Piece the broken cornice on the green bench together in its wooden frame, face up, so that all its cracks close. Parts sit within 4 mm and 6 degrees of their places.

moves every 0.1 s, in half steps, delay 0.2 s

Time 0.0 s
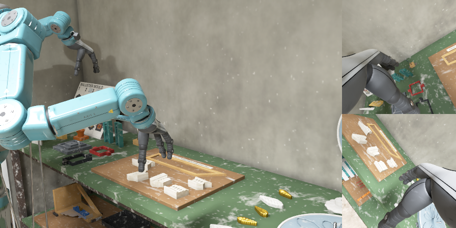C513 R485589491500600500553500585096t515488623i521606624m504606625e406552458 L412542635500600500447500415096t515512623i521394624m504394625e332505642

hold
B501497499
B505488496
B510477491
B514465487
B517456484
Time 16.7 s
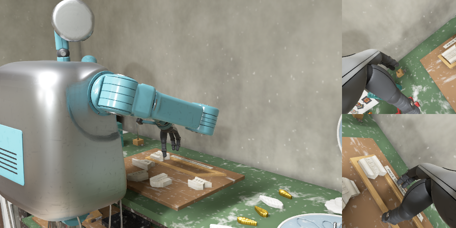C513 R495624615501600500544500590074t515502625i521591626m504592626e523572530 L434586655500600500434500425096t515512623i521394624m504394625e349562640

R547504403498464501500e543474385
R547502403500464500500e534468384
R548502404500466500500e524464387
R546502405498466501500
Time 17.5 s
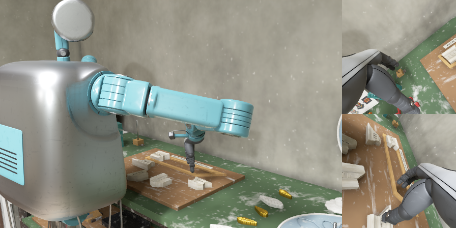C513 R515625574501600500493500600074t515502625i521591626m504592626e538560483 L434585655500600500434500425096t515512623i521394624m504394625e349562640

R510514484500450500500
R504506494497434499500
R500500500497420499500
R498500501500410500500
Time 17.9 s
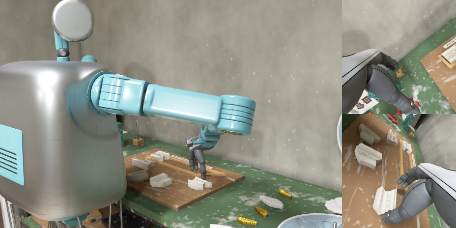C513 R520627564501600500464500593074t515502625i521591626m504592626e537556475 L434586655500600500434500425096t515512623i521394624m504394625e349562640

R498500501501406502500
R498498501501404502500e502510579
R498498501500402500500
R501500502499402498500
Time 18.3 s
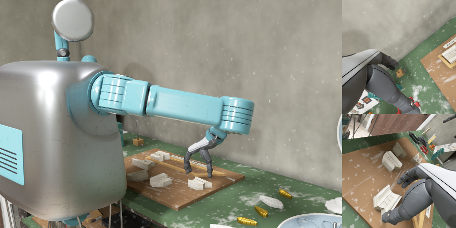C513 R520628564501600500416500555074t515502625i521591626m504592626e538559486 L434585655500600500434500425096t515512623i521394624m504394625e349562640

R500502500499402498500
R500500500500404500500e486496582
R500500500499418498500
R501500502499434498500
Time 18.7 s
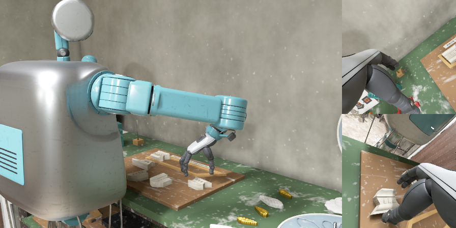C513 R520627564500600501401500487074t515502625i521591626m504592626e537561504 L434586655500600500434500425096t515512623i521394624m504394625e349562640

R500500500499454498500
R500500500500472500500
R502502499500486500500
hold
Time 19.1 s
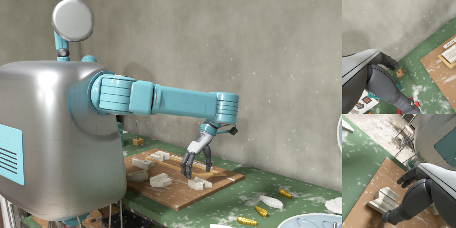C513 R519627564500600500419500441074t515502625i521591626m504592626e534560515 L434586655500600500434500425096t515512623i521394624m504394625e349562640

hold
hold
R497512499t500503500i500497500m500497500
R497524499498502501500i500499500m500499500
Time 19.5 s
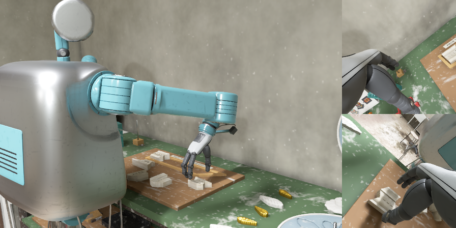C513 R520627564499600500423500436074t515502625i521591626m504592626e534560516 L434585655500600500434500425096t515512623i521394624m504394625e349562640

R498534501t501500500m500498500
R500536500t500505500i500495500m500495500
R500530500t500510500i500489500m500489500
R500518500t500510500i500490500m500488500
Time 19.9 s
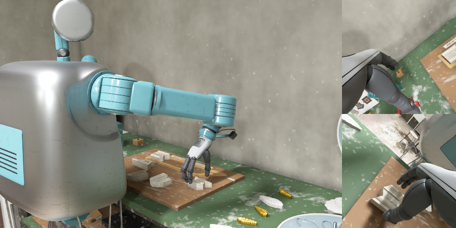C513 R519633564499600500423499437071t515504625i521590626m504590626e533562517 L434586655500600500434500425096t515512623i521394624m504394625e349562640

Rt500510500i500490500m500493500
Rt500498500i500495500m500494500
R500502500t500500499i500499499m500498499
Rt500507499i500496499m500497499
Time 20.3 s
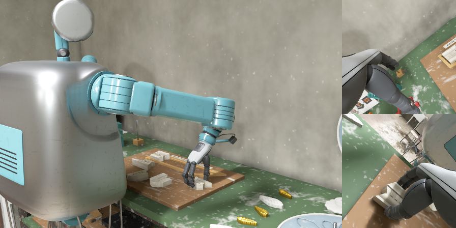C513 R519636564499600500423499437051t515513625i521579626m504579626e532565518 L434585655500600500434500425096t515512623i521394624m504394625e349562640

Rt501516498i500493499m500497499
R500500500t501517498i500492499m500496499
R500494500t501517498i500490499m500493499
R500484500i500489499e504486500
R500474500
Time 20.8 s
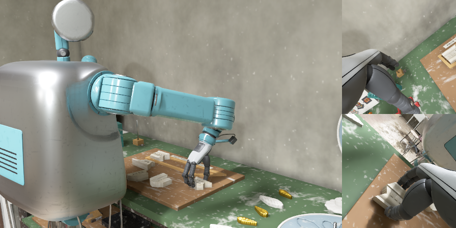C513 R519636564499600500423499437049t515513624i521577625m504578625e532565518 L434586655500600500434500425096t515512623i521394624m504394625e349562640

R500468500
R500468500498504501500
R500470500498512501500
R500478500500528500500
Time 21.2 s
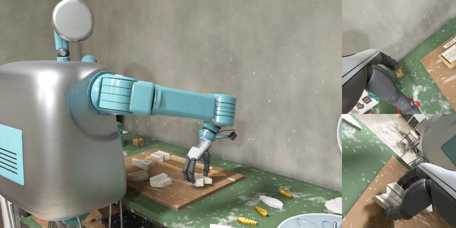C513 R519632564499600500423499437049t515513624i521577626m504577626e533562517 L434585655500600500434500425096t515512623i521394624m504394625e349562640

R500490500500546500500
R500498500500564500500e514500451
R500500500500584500500
R500500500500596500500
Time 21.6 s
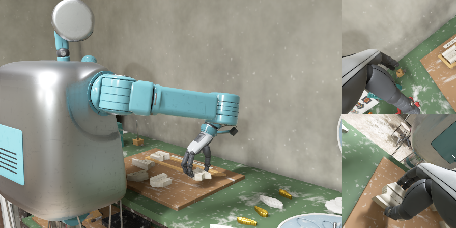C513 R519627564499600499412499453049t515513624i521577626m504577626e535561513 L434586655500600500434500425096t515512623i521394624m504394625e349562640

R501500497500600500500e512494408
R499500498501602502500
R499500498501602502500
R500500500502596499500e499482419
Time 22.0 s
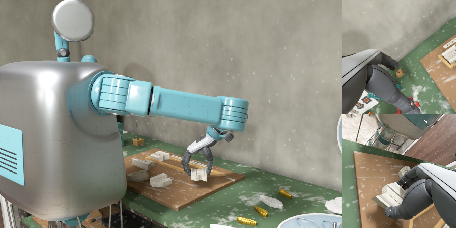C513 R519627564499600499401500517049t515513624i521577626m504577626e538560497 L434585655500600500434500425096t515512623i521394624m504394625e349562640

R500500500502590499500
R500500500500584500500
R499498498501578502500
R496498502501572502500
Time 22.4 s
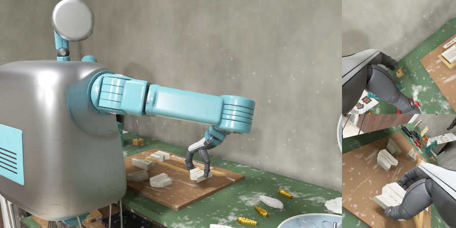C513 R519627564500600500436500577049t515513624i521577626m504577626e538557480 L434586655500600500434500425096t515512623i521394624m504394625e349562640

R492498515501558502500e496516491
R486498531500546500500
R478496557502540499500
R471494578502538499500
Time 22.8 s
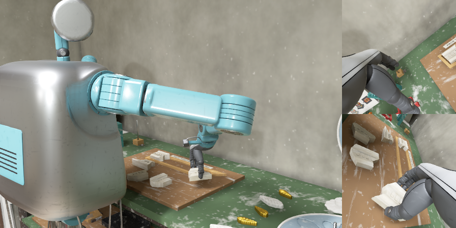C513 R519627565499600501482499598049t515513624i521577626m504577626e537557474 L434585655500600500434500425096t515512623i521394624m504394625e349562640

R466496591500538500500
R463496595500538500500
R460498594500536500500
R460498594502536499500e473530612
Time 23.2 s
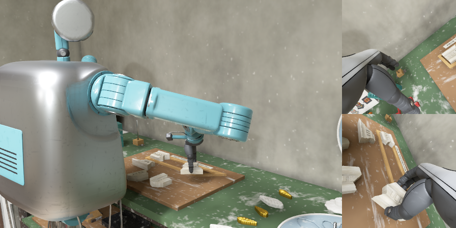C513 R513626580500600501510499599049t515513624i521577626m504577626e537565489 L434585655500600500434500425096t515512623i521394624m504394625e349562640

R462500593502536499500
R463500595502538499500
R460502594500538500500
R460504594500536500500
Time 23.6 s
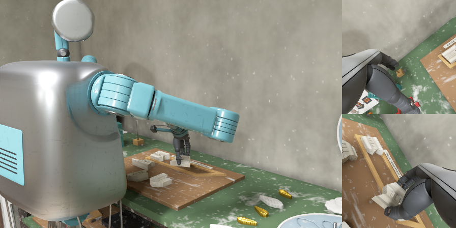C513 R505626600500600501536499593049t515513624i521577626m504577626e532572512 L434585655500600500434500425096t515512623i521394624m504394625e349562640

R464506592500536500500e426506601
R464506588502536499500e418500594
R471504569501530497500e428498572
R480504547500522500500e444498551
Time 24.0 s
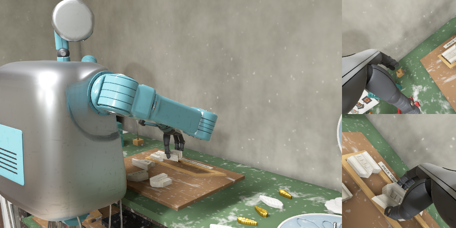C513 R497627620500600501560500580049t515513624i521577626m504577626e518575535 L434585655500600500434500425096t515512623i521394624m504394625e349562640

R493502523500512500500e470498525
R497500508502504499500e490498507
R500500500
hold
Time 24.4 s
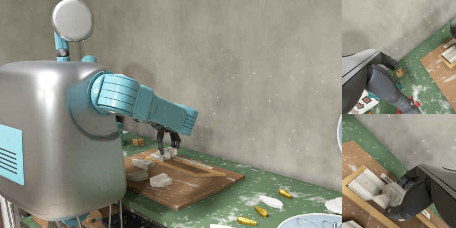C513 R492628631500600500573500569049t515513624i521577626m504577626e505575547 L434586655500600500434500425096t515512623i521394624m504394625e349562640

R502502499
R502510499
R502520499500498500500
R501524502
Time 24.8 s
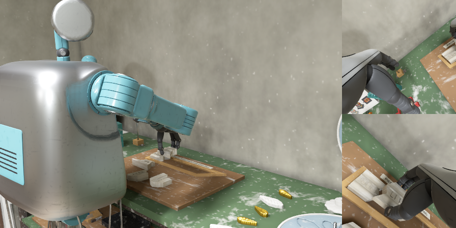C513 R492628631501600501573499568049t515513624i521577626m504577626e505575547 L434586655500600500434500425096t515512623i521394624m504394625e349562640

R499526503501498502500
R498522501
R500518500
R499512503
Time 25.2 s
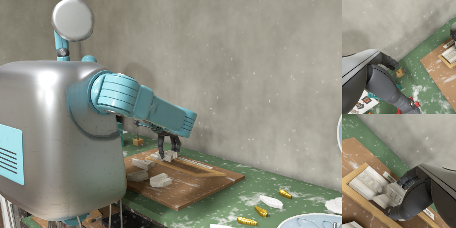C513 R492633631500600501572499569049t515513624i521577626m504577626e504577546 L434586655500600500434500425096t515512623i521394624m504394625e349562640

R498508501
R498504501
R500502500
hold
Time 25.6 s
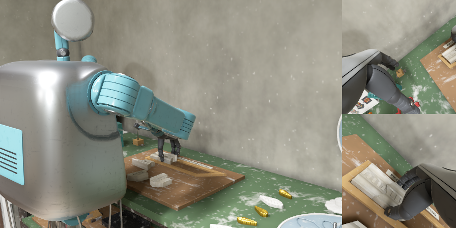C513 R492636631500600501572499569049t515513624i521577626m504577626e503578546 L434585655500600500434500425096t515512623i521394624m504394625e349562640

R500500500
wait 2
R500502500t500509499i499494499m501496499
Rt500501500i500499500m500499500
Rt500499500i500501500m500501500
R500500500498500501500
R500488500t500499500i500501500m500502500
